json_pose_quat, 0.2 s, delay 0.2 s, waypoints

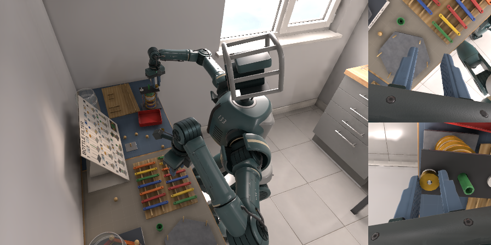R 438 -455 171, 0 0 -100, 82 57 0, 25. L 303 287 340, 13 -11 -98, -65 -76 0, 32. Base. Camera 296 734 979, -2 -72 -69, -100 2 2
{"right": {"position": [0.438, -0.455, 0.171], "rotation": [0.002, 0.464, 0.886, -0.001], "gripper": 0.025}, "left": {"position": [0.303, 0.287, 0.340], "rotation": [0.031, 0.936, -0.342, 0.081], "gripper": 0.032}, "base": [0.000, 0.000, 0.000]}

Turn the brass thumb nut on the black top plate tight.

{"right": {"position": [0.438, -0.455, 0.167], "rotation": [0.001, 0.809, 0.588, 0.003], "gripper": 0.000}, "left": {"rotation": [0.029, 0.936, -0.342, 0.079]}, "base": [0.000, 0.000, -0.001]}
